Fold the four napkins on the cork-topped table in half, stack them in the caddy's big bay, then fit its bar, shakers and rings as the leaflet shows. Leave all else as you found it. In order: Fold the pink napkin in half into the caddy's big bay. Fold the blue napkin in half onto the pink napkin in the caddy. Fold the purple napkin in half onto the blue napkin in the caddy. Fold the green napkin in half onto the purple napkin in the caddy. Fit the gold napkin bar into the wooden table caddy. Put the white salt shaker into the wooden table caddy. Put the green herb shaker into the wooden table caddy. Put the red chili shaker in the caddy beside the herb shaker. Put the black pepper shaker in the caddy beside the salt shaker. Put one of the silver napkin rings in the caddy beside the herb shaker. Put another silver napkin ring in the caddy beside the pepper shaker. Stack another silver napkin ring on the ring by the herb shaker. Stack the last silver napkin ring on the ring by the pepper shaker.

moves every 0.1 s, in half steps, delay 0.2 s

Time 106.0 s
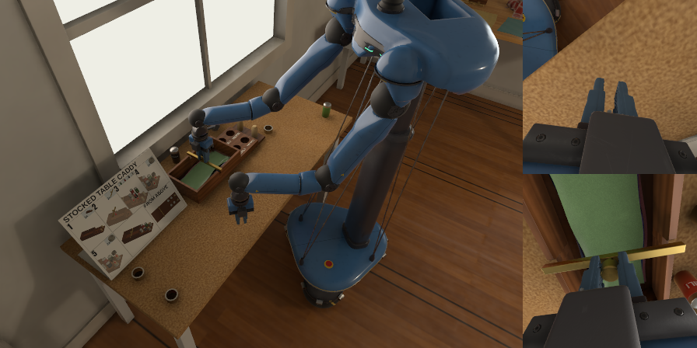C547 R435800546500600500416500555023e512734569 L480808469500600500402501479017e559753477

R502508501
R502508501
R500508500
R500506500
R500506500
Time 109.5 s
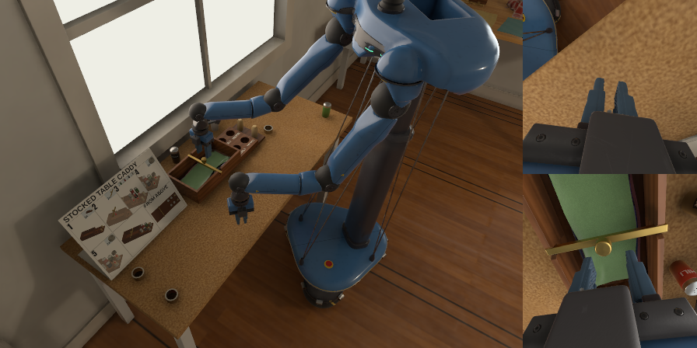C547 R436794550500600500418500557042e513736571 L480808469500600500402500479017e559753477

hold
R500494517500514500504
R500488537500528500507
R502490548500534500500
R504496553500534500510
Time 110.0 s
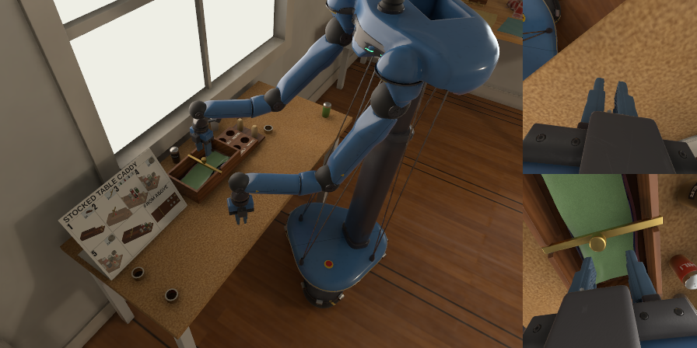C547 R436794553500600500423500564042e513737572 L480809469500600500402500479017e559753477

R504498560500532500500
R504498560500532500503
R504496560500534500500
R505496562501532498503
R504498564501532498500
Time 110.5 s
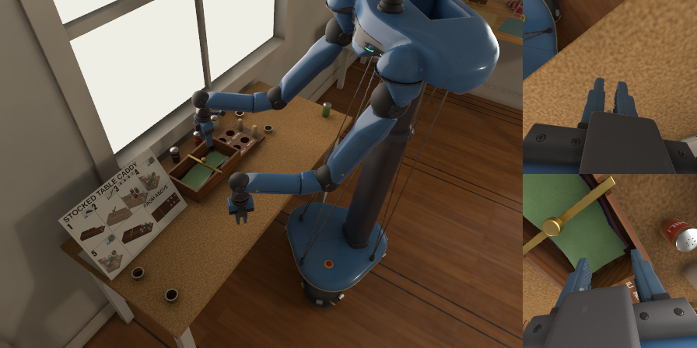C547 R437793569500600500447500585055e516740579 L480808469500600500402500479017e559753477

R505498562500534500500
R506498561502532501500
R505498558502532501506
R504498555500532500500
R504500555500532500500
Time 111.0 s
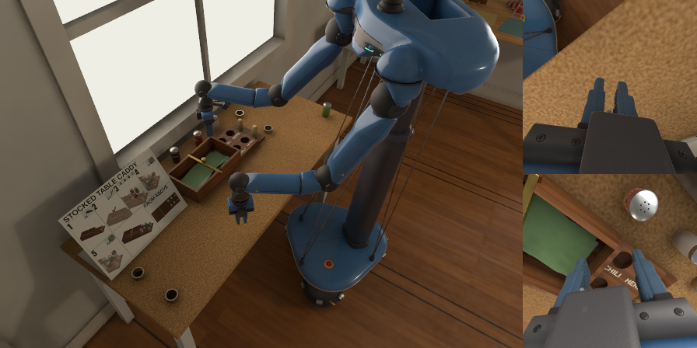C547 R438792587500600500477500597064e517741586 L480808469500600500402500479017e559753477

R501502561500530500500
R503502568500530500500
R503504572500530500500
R501506574500530500500
R501506574502532501500
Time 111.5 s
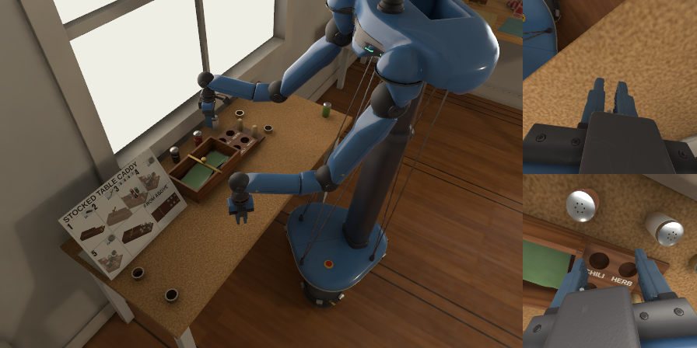C547 R439793606500600500510500600064e517741595 L480808469500600500402500479017e559753477

R502508570502532501500
R501510561500530500500
R500510549500524500500
R501514530500514500500
R500522515
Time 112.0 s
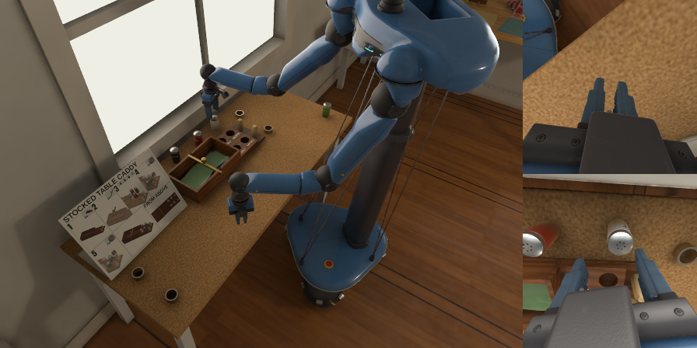C547 R439795624500600500538500593064e516738603 L480808469500600500402500479017e559753477

R500520506
R501514503
R500508500
hold
hold
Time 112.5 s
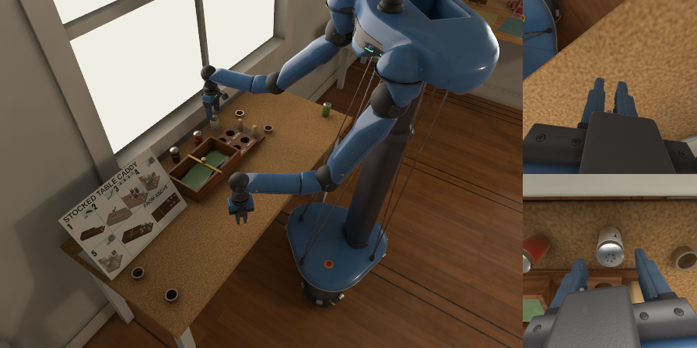C547 R439800626500600500540500592064e515738604 L480808469500600500402500479017e559753477

hold
R502508501
R502518501500500500496
R502530501
R500536500502500501493
R500538500
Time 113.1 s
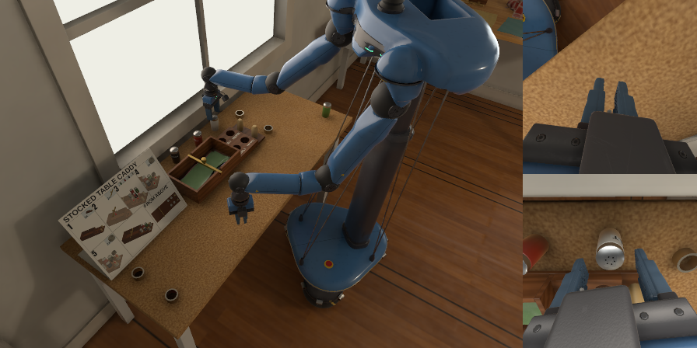C547 R439802626500600500539500592064e515737604 L480808469500600500402500479017e559753477

R500534500
R502526501
R502520501
hold
hold
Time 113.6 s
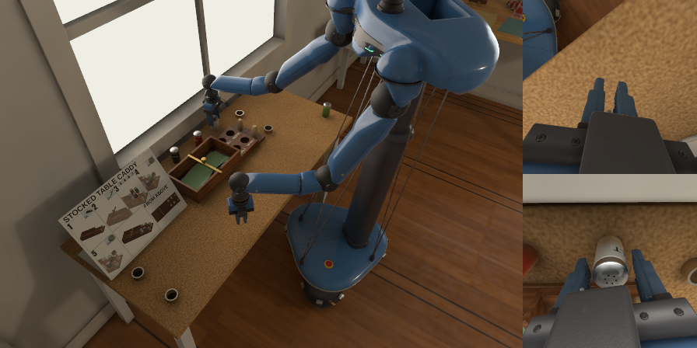C547 R439812626500600501539499592057e514736604 L480808469500600500402500479017e559753477

R500498500500500500460
R501500498500500500460
R500500500500500500460
hold
hold
R500498500500500500460
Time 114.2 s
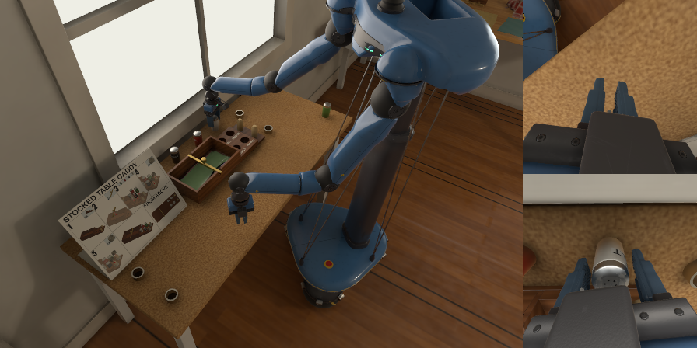C547 R439813626500600501539499592043e513736604 L480808469500600500402500479017e559753477

R500498500500500500490
R500498500500500500490
R501498498500500500490
hold
R502500501
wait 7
R501490503500502500500
R501476503500506500500
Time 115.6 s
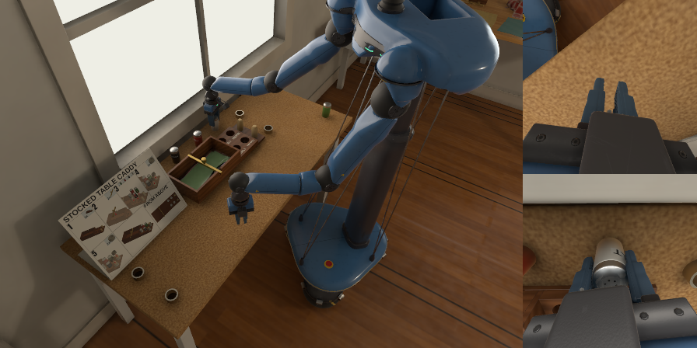C547 R439813626500600500539500592041e514736604 L480808469500600500402500479017e559753477

R500462500500508500500
R503454497500510500500
R510454487498512499500
R516462476498512499500
R516478476500522500500
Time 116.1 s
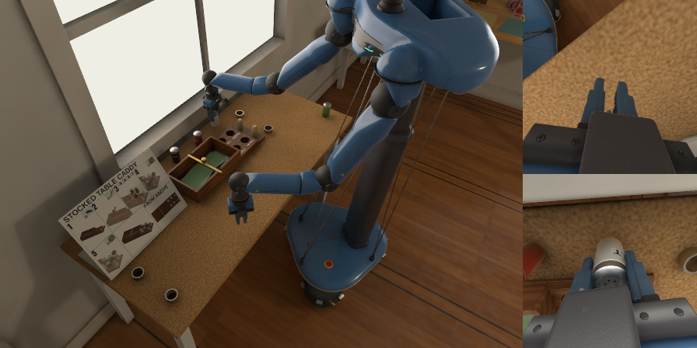C547 R439805626500600500546500589041e516738603 L480808469500600500402501479017e559753477

R513488479500532500500
R513492477500534500500
R516494476500534500500
R519496475500534500500
R519494473500536500500
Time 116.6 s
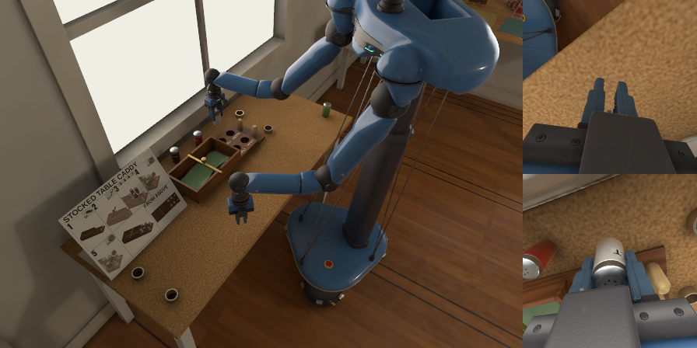C547 R444800620500600500567500574041e521742600 L480808469500600500402501479017e559752477

R521494470500536500500
R522496468498534499500
R522496468498534499500
R522496466500534500500
R522496466500536500500
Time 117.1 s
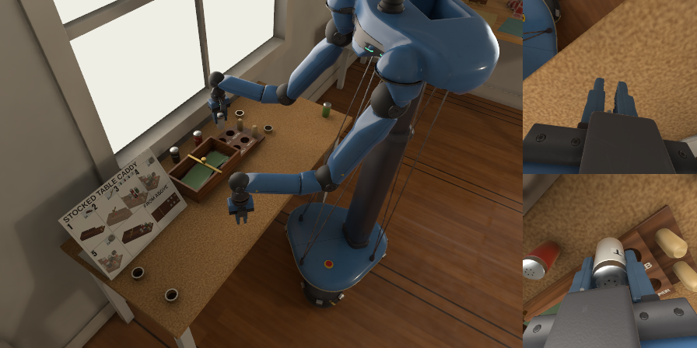C547 R449799611500600500588500547041e527747596 L480808469500600500402500479017e559752477

R522496468500536500500
R522496468500534500500
R522496468500534500500
R522496468500534500500
R522496468498536499500
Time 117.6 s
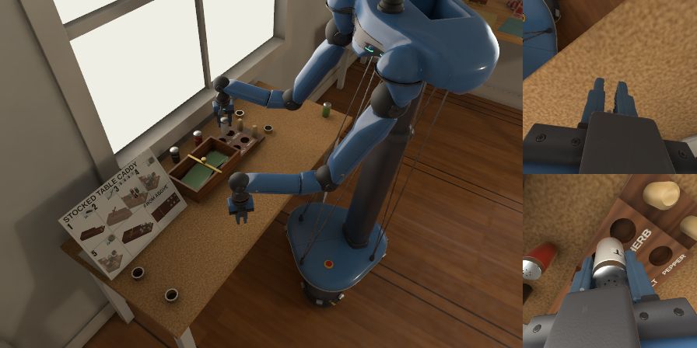C547 R455798602500600500599500514041e533751592 L480808469500600500402500479017e559752477

R521496470498536499500
R520496471500534500500
R519496473500534500500
R517498474500534500500
R516498476500534500500
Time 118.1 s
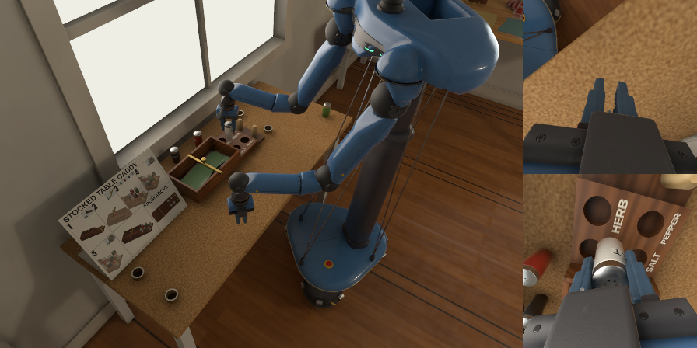C547 R461797594500600500598500480041e539753589 L480808469500600500402500479017e559752477

R516498476500530500500
R519500473500522500500
R522502468498516499500
R524508467498516499500
R520514471500518500500
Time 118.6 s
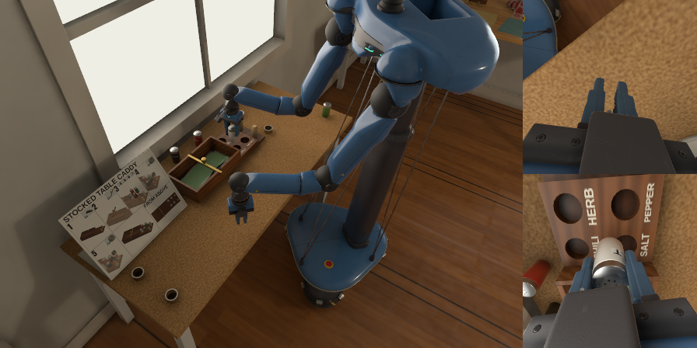C547 R466797586500600500589500454041e544755587 L480808469500600500402500479017e559752477

R514518482500512500500
R505520493
R501516498
R500510500
R500504500
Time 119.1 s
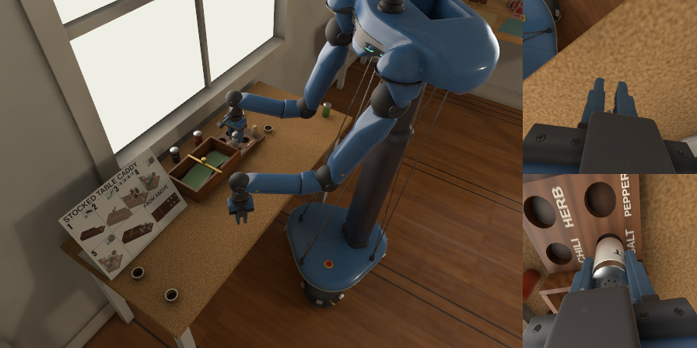C547 R470802581500600500584500445041e548756585 L480808469500600500402500479017e559753477

hold
hold
hold
R500502500
R500508500
R500510500
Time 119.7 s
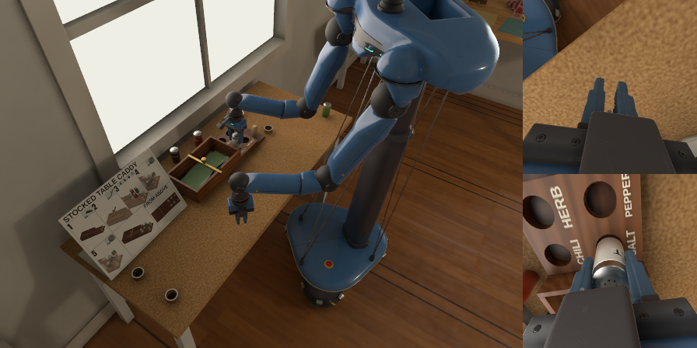C547 R470803581500600500584500445041e549756585 L480808469500600500402500479017e559753477

R500508500502502501500
R500508500
R501508498500500500500
R502508501
R500508500
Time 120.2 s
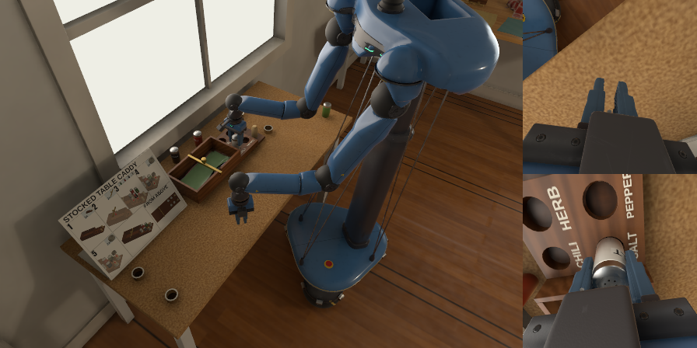C547 R469806581500600500583500445041e549757585 L480808469500600500402500479017e559753477

R500508500
R500508500
R502510501
R502508501
R500508500
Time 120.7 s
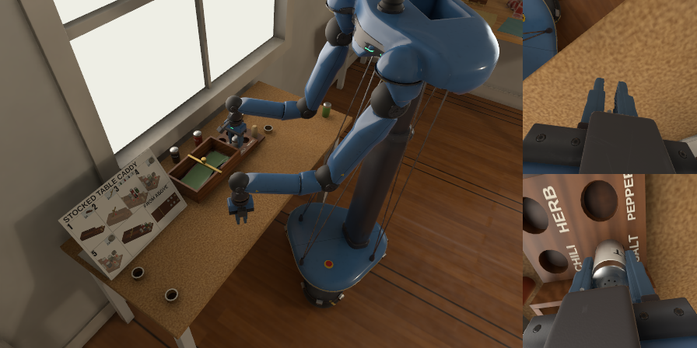C547 R469809581500600500583500445041e549757585 L480808469500600500402500479017e559753477

R500508500
hold
R500498500
hold
hold
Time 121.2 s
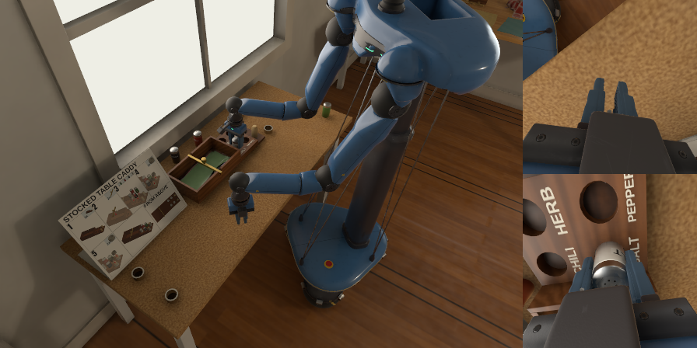C547 R470810581500600500583500445041e549757585 L480808469500600500402500479017e559752477

hold
hold
hold
R500500500500500500519
hold
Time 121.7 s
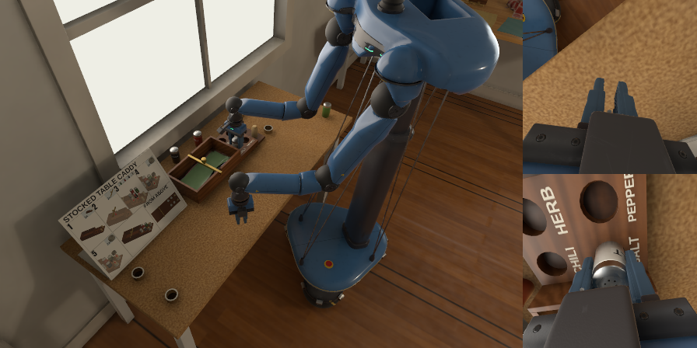C547 R469810581500600500583500445041e549757585 L480808469500600500402500479017e559753477

hold
hold
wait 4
R500498500
R500488500
R500476500
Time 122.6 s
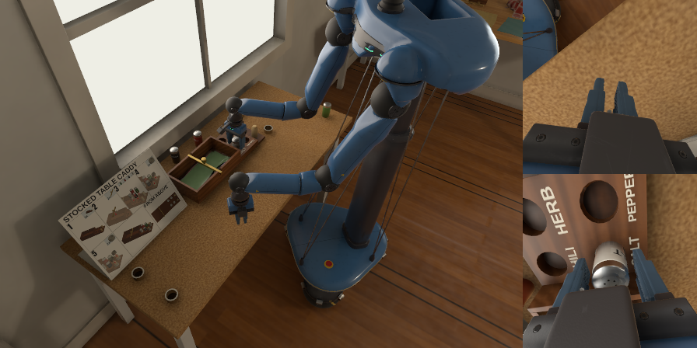C547 R469810581500600500583500445060e549757585 L480808469500600500402500479017e559753477

R500462500
R504454501
R508456512
R512464518
R508480512
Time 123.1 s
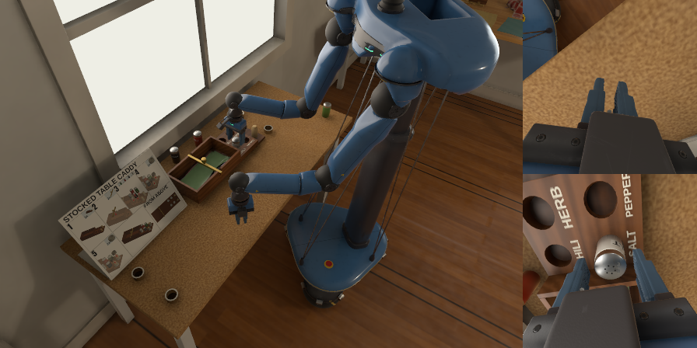C547 R470802581499600500583501445060e549757585 L480808469500600500402500479017e559752477

hold
hold
R500500500
hold
R502500505500498500500
